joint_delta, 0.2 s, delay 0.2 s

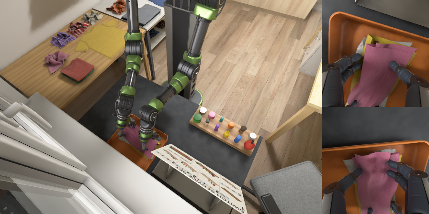R joints -29 26 62 -21 -53 -143, 621 48 26, -1 3 -100, -100 0 1, 57, tips 0 -39 146, 12 37 146, -12 33 147. L joints -5 13 80 -14 -56 -163, 613 205 25, -1 5 -100, 99 17 -1, 65, tips 0 42 145, 12 -41 147, -12 -41 147. Torso joints 623. Base. Camera 831 509 1000, -40 -34 -85, -56 83 -7

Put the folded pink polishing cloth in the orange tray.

R500496527505480490498t500500500i500498500m500500500 L499500522503478495499t500500500i500500500m500500500 B500500500
